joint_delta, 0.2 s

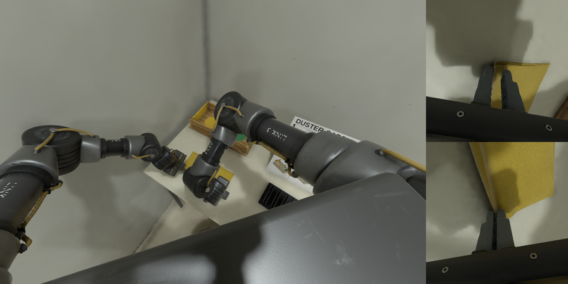R joints 73 -10 -137 108 -74 -32 -5, 335 -122 25, 22 -26 -94, 62 -71 34, 3. L joints 72 10 -120 85 -37 -23 21, 509 30 25, 23 -25 -94, 63 -70 34, 14. Torso joints 918. Head -16 55. Camera 120 -19 753, 55 -16 -82, -28 -96 0

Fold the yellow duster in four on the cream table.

R500501500501501499499525 L500499500500499500501514
